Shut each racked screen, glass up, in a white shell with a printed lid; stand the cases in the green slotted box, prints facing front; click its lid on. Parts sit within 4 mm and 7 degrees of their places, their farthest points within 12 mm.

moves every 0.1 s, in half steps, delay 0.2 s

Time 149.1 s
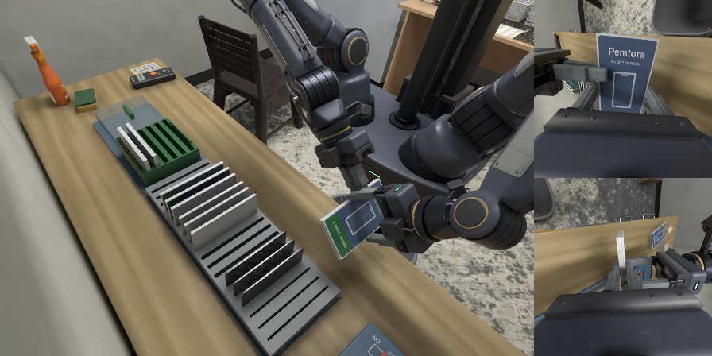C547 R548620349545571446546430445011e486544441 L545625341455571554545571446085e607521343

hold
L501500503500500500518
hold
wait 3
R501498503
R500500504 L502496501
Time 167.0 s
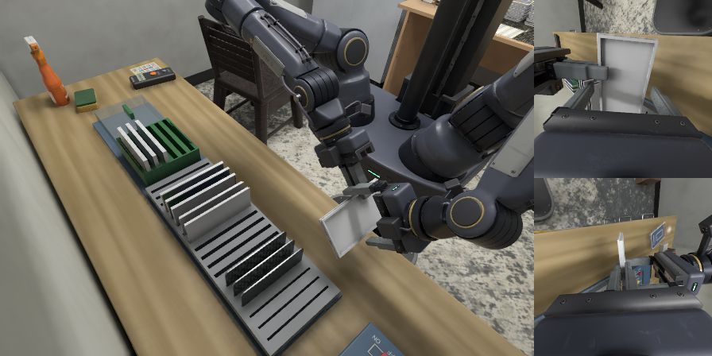C547 R548620349545571446545429445007e477558442 L544625341455571554545571446103e606522343

hold
hold
hold
hold
L502500501500500500493
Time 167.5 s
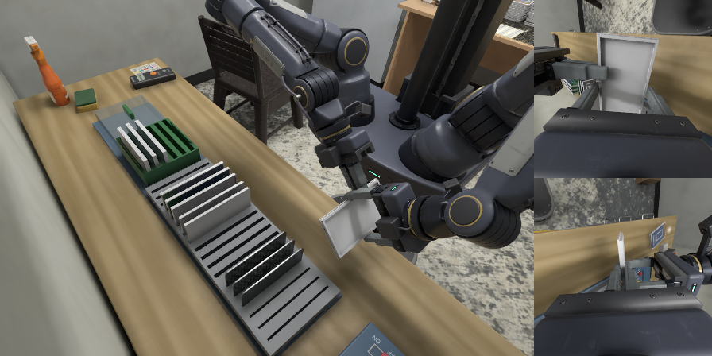C547 R548620349545571446545429445007e477558442 L544625341455571554546570445085e606522343

R501500503500500500513 L502500501500500500504
hold
R501498503
L501498503
R501496503 L502498501
R496490507 L507506495
R486484513502500501493 L514518487495500497500
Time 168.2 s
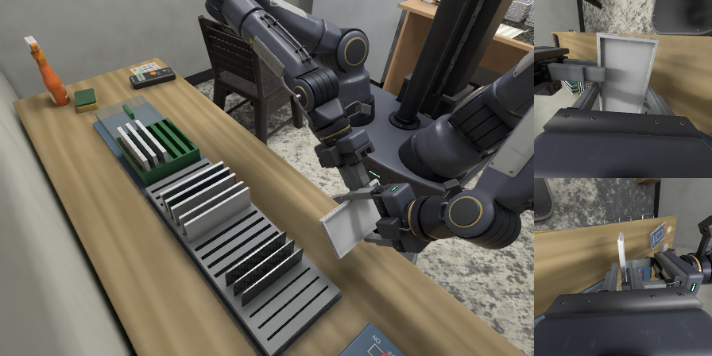C547 R548620349545571446545429445020e477558442 L544625341455571554546570445085e606522343

R468482507508500507500 L524534474485500489500
R451486497515500513500 L533544466476500482500
R444500477523500520500 L539550460472500477500e476498509
R444516461528500523500 L540550458471500474500
R445524455530500524500e523502423 L539548460469500473500
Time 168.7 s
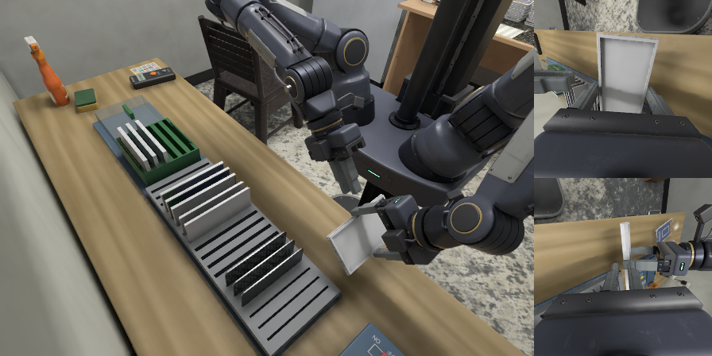C547 R540617349540578451549437440013e477558445 L550633335462581545551559438085e604522342

R443526454529500526500e528506419 L542548459468500475500
R443524454529500526500e534506420 L541546461468500475500
R443522454529500526500e540508417 L540544458468500475500
R443522454529500526500e545512413 L540544458468500475500
R444522457529500526500e548518415 L538542462472500477500
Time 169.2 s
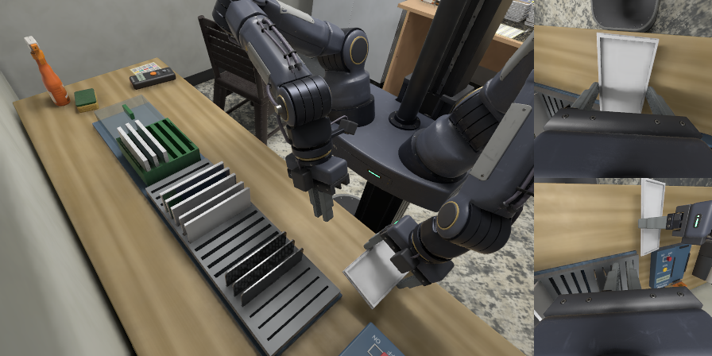C547 R525623337522594475560467428013e483558427 L560646324482596521561527426085e597523345

R446530458527500525500 L531536469475500479500
R452538463524502523500 L523524476481500485500
R467538477516502516500 L513510489
R485530489507500508500
R495516497
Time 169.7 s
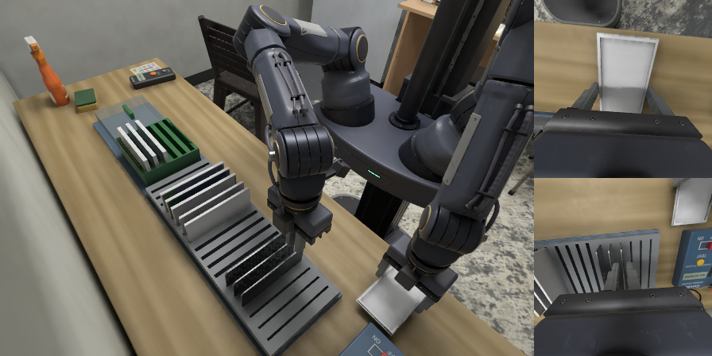C547 R512631326502600498564498423013e496563406 L568655315499600500564501423085e583526348

hold
hold
hold
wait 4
R500510504 L500510504
R500520504 L500520504
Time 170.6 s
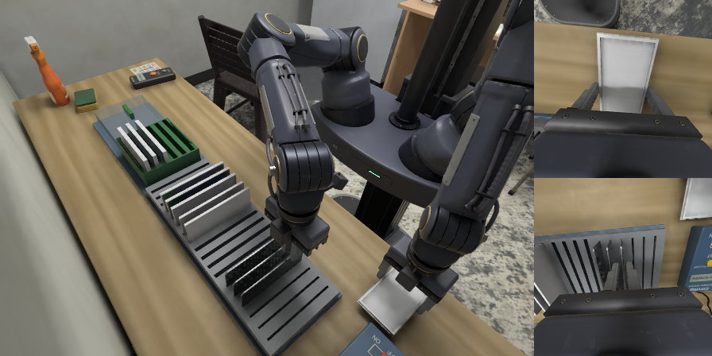C547 R511634325500600500564500423013e498566402 L568655315499600500564501423085e583526348

R500526504 L501520503
R501524503 L501512503498500499500
R501522503 L501508503
R501518503 L501504503
R499512502
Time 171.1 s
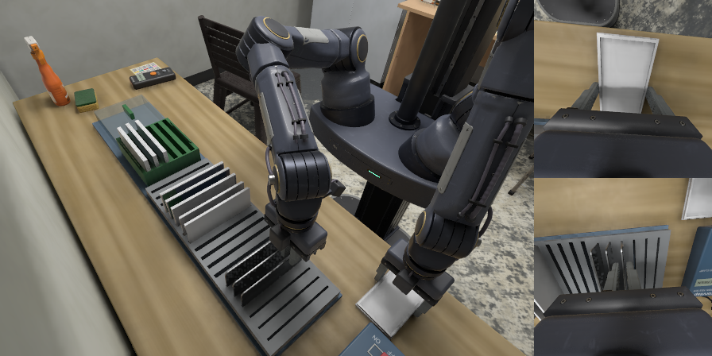C547 R511640325500600500564500423013e497567402 L568659316500600500564500423085e580528345

R499506502500500500487 L502500501500500500510
R501502503 L499500502500500500507
hold
hold
R499498502
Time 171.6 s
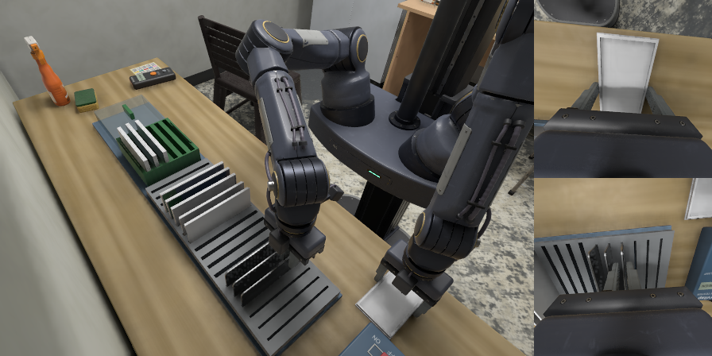C547 R511642326500600500564500423013e497569401 L568659316500600500564500423085e580529345

hold
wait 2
R501496503 L502498501
R501486503 L502488501
R501470503e501494503 L501476503500500500497
R501442503e504482505 L495456509504500505500
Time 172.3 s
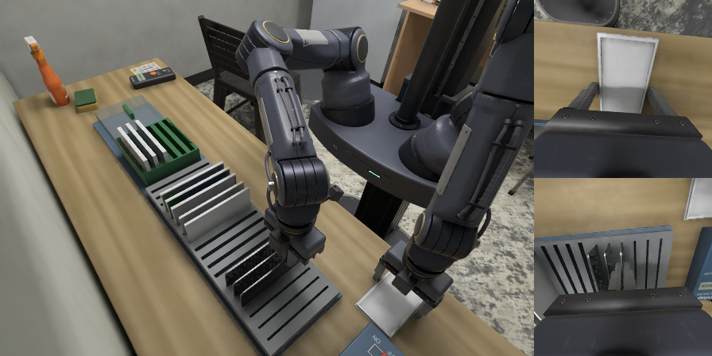C547 R511642325500600500564500423003e497569401 L568659316500600500564500423092e580529345

R502420504498500499500e506470510 L489440515511500509500
R509408508495500497500e504460516 L483434522517500514500
R522412515491500492500e495458529 L478440527524500518500
R542442526483500486500e474464550 L474444529527500522500
R560478536475500479500e454476568 L473444531528500523500
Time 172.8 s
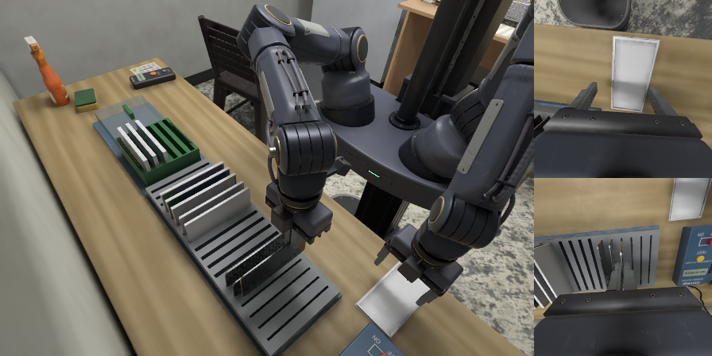C547 R512625326501600498564497423003e498562404 L565646319492599509563512424092e590522349

R569500544473500475500e448488576 L473442531528500523500
R571502545471500474500e450494575 L473442531527500522500
R573502546469500473500e454500573 L476442530527500522500
R571502545469500473500e460504570 L476440530527500522500
R569502544471500474500e466506564 L474442529528500523500
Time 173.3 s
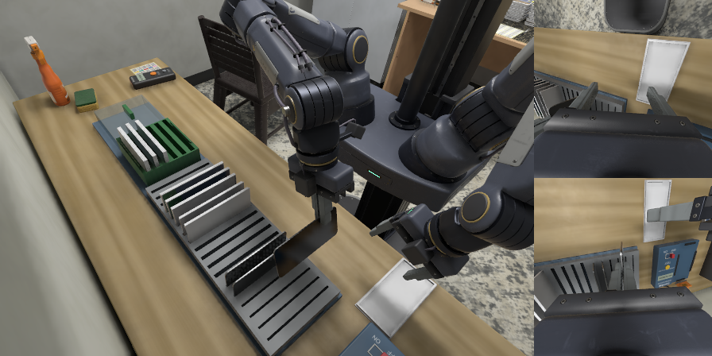C547 R528620336520595475561468427003e488556420 L558632326473591533558542430089e604519348

R571502545470500476500e471506559 L473444531528500523500
R568500543470500476500 L469462538523500520500
R565500544472500477500 L467480541520500518500
R551498536479498481500 L473498535
R535500524486498488500 L485508522505500503500
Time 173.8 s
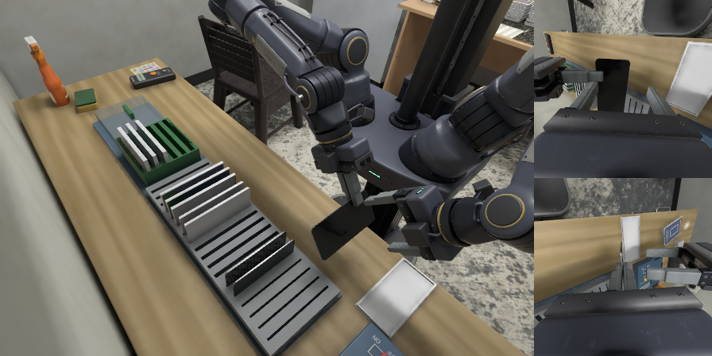C547 R545621347539579452550438440003e480556436 L551619334457574552547567443089e609519347

R516500512492500493500 L493510512
R509498505
hold
L502498501
hold
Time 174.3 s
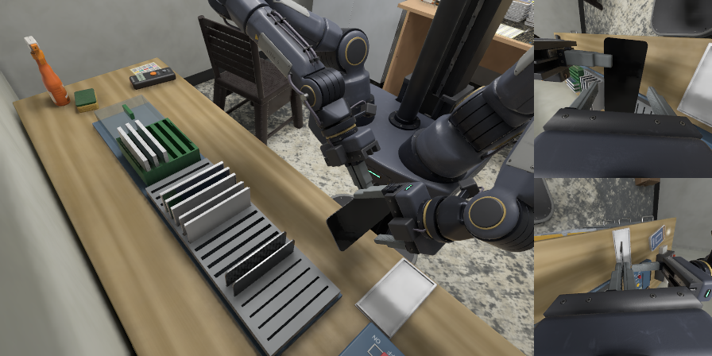C547 R552621351545570445545429446003e479555442 L548621338455571555545571446089e607520346

hold
R500500500
hold
R500500500
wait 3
L498504508499500502500
L494512515
L492516518
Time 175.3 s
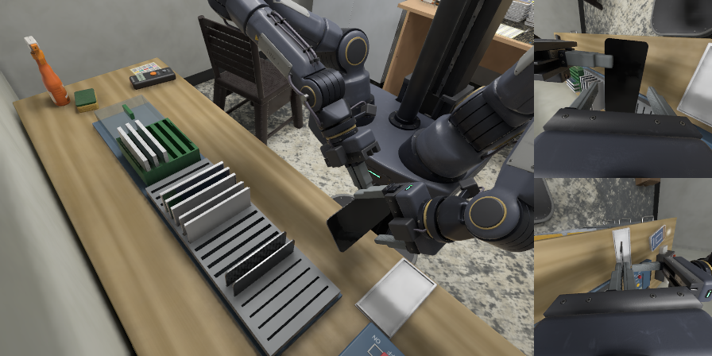C547 R552621350545571445545429446003e479555441 L548621338455571555545571446089e607520346

L491516516
L493510512
L496504507500500500478
hold
hold
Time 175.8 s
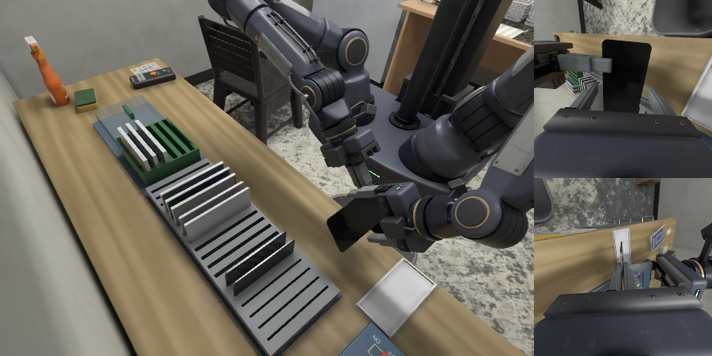C547 R551621350545571445545429446003e479555441 L545624341455571554545571445089e605521345

L502500501
hold
hold
L501498503500500500494
hold
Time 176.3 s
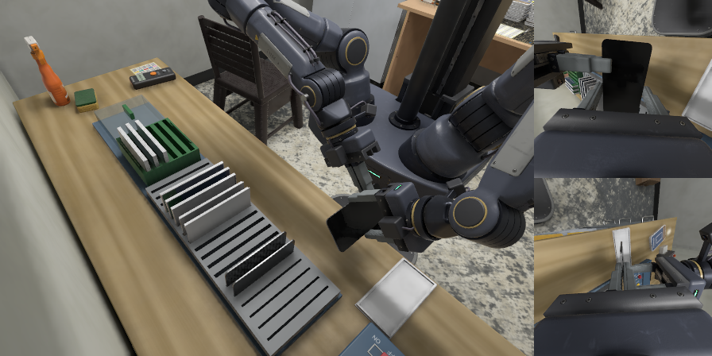C547 R551621351545571445545429446003e479555441 L545625341455571554545571445072e605521345

hold
hold
R502500501500500500513
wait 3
R501498503
hold
R497494505 L505504496498500499500
R493486512 L510512490497500498500
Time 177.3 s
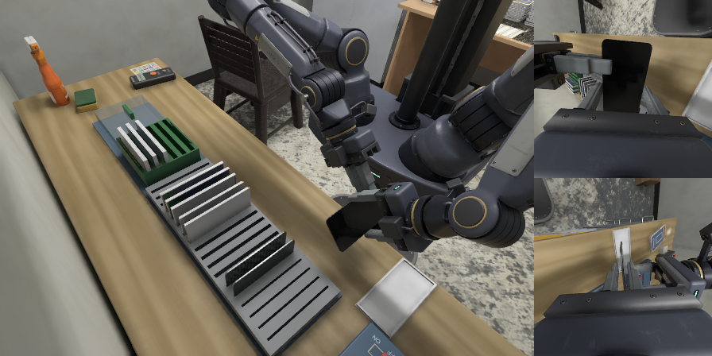C547 R551621351545571445545429446016e479555441 L545625341455571554545571445072e605521345

R473478524503500502500e485512538 L518526480491500492500
R446476534508500507500e479516557 L527538469481500485500
R420484540513500510500e481518563 L533546461473500478500
R403498537517500514500e487512555 L534546460470500476500
R392510535521500519500e492510542 L535546458470500476500
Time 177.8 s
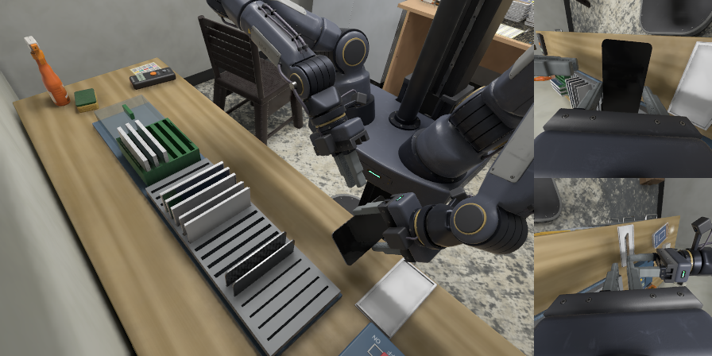C547 R543617356543574448547433443016e477557449 L549631336461579548550562439072e603522344

R388514535523500520500 L535546458470500476500
R389516533524500518500 L535546458470500476500
R386514534524500518500 L537546459468500475500
R386514534523500520500e501496510 L537544459468500475500e440510516
R386512534523500520500e500498504 L535542458468500475500e432514519
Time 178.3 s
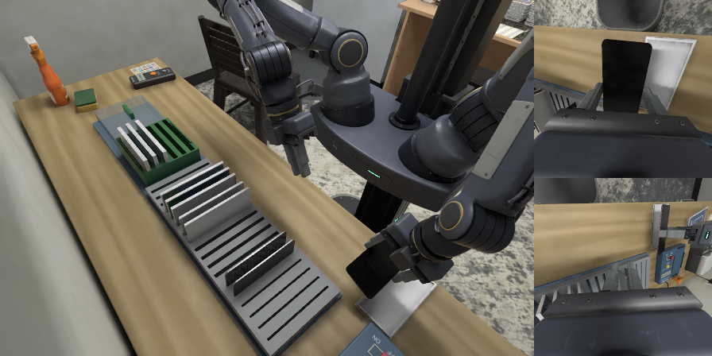C547 R515620364530588464556453432016e475558460 L558644325480595524560531427072e596522346

R386514534523500520500e501498498 L532536461472498477500
R383512535523500520500e501498494 L527530469479498481500
R388512535523500520500e501498489 L517518482488500489500
R386510534523500520500e500500484
R393514531523500520500e498504478 L503500499498500499500
